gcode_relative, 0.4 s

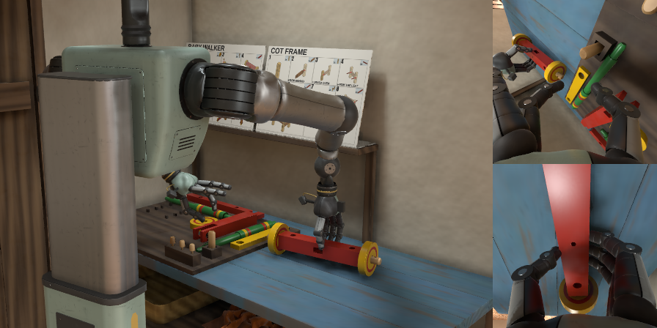R 622 -221 75, -1 -2 -100, 100 -3 -1, 39, tips 0 -30 145, 23 27 146, 0 27 146, -23 27 146. L 493 124 147, 27 -64 -72, -5 74 -68, 42, tips 0 35 146, 23 -103 129, 0 -25 147, -23 -102 129. Base. Camera -1014 -947 731, 83 51 -23, 53 -85 0

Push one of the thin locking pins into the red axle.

T1 G91 G1 X0.0 Y0.0 Z0.0 A0.0 B0.0 C0.0 S24.5
T2 G91 G1 X-34.2 Y27.6 Z-3.8 A10.9 B-7.3 C-10.5 S32.9
T2 M100 (thumb) 0.0 -2.4 -1.5
T2 M100 (index) 0.0 -0.2 -0.8
T2 M100 (middle) 0.0 0.1 -0.6
T2 M100 (ring) 0.0 -0.6 0.4
